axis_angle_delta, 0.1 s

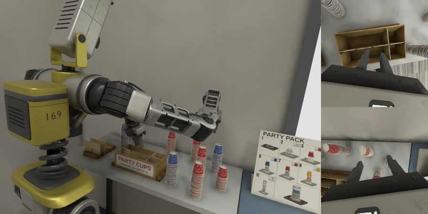R 623 -321 223, 37 15 -92, 37 -93 0, 69. L 381 -55 140, 31 -9 -95, -27 -96 0, 30. Base. Camera -374 -617 555, 84 50 -22, 52 -85 7

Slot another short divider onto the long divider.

right position: 0.0 0.0 0.0
left position: -0.1 4.5 0.0; rotation: 0.00 0.00 -1.00 9.5
base: 0.0 0.0 0.0
